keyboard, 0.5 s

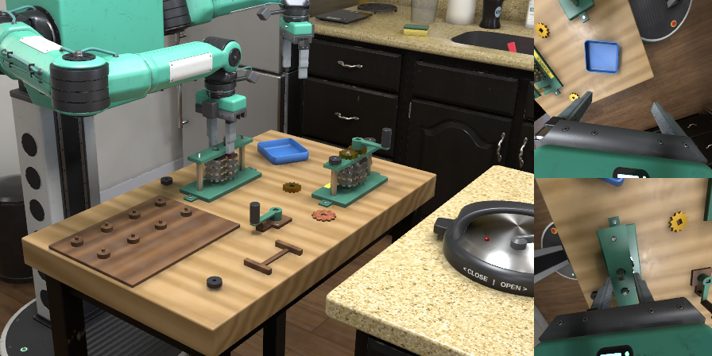R -93 603 1574, 1 100 0, 79 -1 -61, 39. L 77 496 1853, 0 100 -2, -31 2 95, 110. Base. Camera 699, 1 40 92, 100 -1 0

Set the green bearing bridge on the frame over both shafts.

R> f5 x10
